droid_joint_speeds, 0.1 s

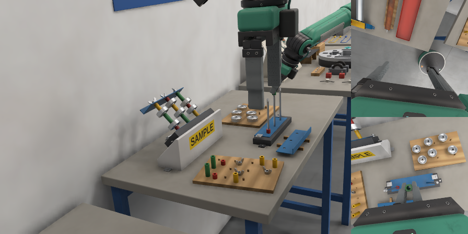R joints 104 66 -117 120 -119 62 70, 574 -346 185, 46 -5 -88, -11 -99 0, 15. L joints 24 110 -5 103 113 -104 11, 392 579 453, 0 0 -100, 0 -100 0, 110. Torso joints 724. Base. Camera 264 1134 611, 43 -84 -32, -90 -43 -10

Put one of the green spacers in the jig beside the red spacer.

[-0.03, -0.13, -0.38, -0.12, -0.28, -0.32, 0.23, 1.00, 0.01, -0.01, -0.02, 0.01, -0.01, 0.01, 0.00, 0.00, 0.007, 0.000, 0.000, 0.00]
